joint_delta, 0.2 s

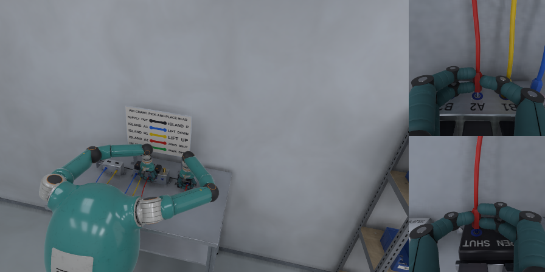R joints 75 64 -51 91 82 -94 -51, 526 -284 41, -1 1 -100, -4 100 1, 5, tips 0 -12 130, 12 9 132, -12 10 131. L joints 99 24 -72 69 85 -89 -27, 527 -33 41, 0 0 -100, 4 100 0, 5, tips 0 13 130, 12 -9 132, -12 -10 131. Torso joints 451. Base. Camera -813 -580 1258, 84 13 -52, 20 -98 8

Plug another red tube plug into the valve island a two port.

R507490497478496500489495t500519486i500483488m500483489 L502492501476499501484495t500487492i500514490m500512493 B500500500
